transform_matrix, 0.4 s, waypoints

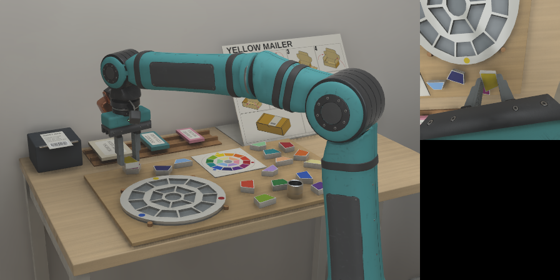R 460 471 73, 0 0 -100, -50 87 0, 31. Camera -981 401 667, 93 -8 -36, -9 -100 0
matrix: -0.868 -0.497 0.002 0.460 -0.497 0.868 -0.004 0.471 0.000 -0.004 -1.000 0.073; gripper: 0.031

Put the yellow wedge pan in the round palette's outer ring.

matrix: -0.104 -0.995 -0.001 0.433 -0.995 0.104 0.005 0.420 -0.005 0.001 -1.000 0.070; gripper: 0.000
